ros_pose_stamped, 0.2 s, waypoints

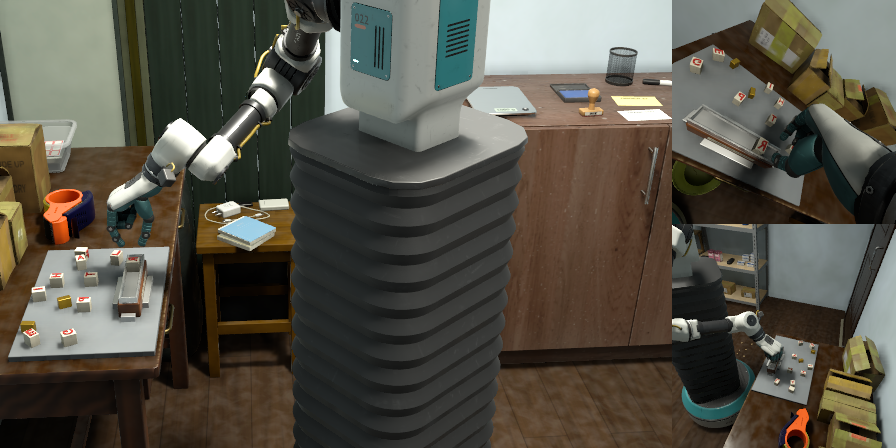R 270 -434 849, 1 0 -100, 77 -64 1, 12, tips 15 27 124, 15 66 125, 6 43 74, -10 40 66, -21 39 59. Base. Camera 1103 974 1712, -62 -63 -46, -72 70 1
pose: {position: {x: 0.2696, y: -0.4343, z: 0.8493}, orientation: {x: 0.904, y: 0.427, z: 0.004, w: 0.001}}
gripper: {position: 0.0124}
thumb: {thumb_x: 0.0152, thumb_y: 0.0273, thumb_z: 0.1242}
index: {index_x: 0.0155, index_y: 0.0661, index_z: 0.1254}
middle: {middle_x: 0.0063, middle_y: 0.0432, middle_z: 0.0739}
ring: {ring_x: -0.0097, ring_y: 0.0399, ring_z: 0.0660}
little: {little_x: -0.0215, little_y: 0.0393, little_z: 0.0593}
base: {forward: 0.0000, left: 0.0000, turn_left: 0.000}

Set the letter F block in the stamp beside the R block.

pose: {position: {x: 0.2776, y: -0.4701, z: 0.8476}, orientation: {x: 0.913, y: 0.409, z: 0.004, w: -0.001}}
gripper: {position: 0.0202}
thumb: {thumb_x: 0.0152, thumb_y: 0.0218, thumb_z: 0.1242}
index: {index_x: 0.0154, index_y: 0.0715, index_z: 0.1254}
middle: {middle_x: 0.0063, middle_y: 0.0432, middle_z: 0.0733}
ring: {ring_x: -0.0097, ring_y: 0.0400, ring_z: 0.0657}
little: {little_x: -0.0212, little_y: 0.0392, little_z: 0.0596}
base: {forward: 0.0000, left: 0.0003, turn_left: 0.000}
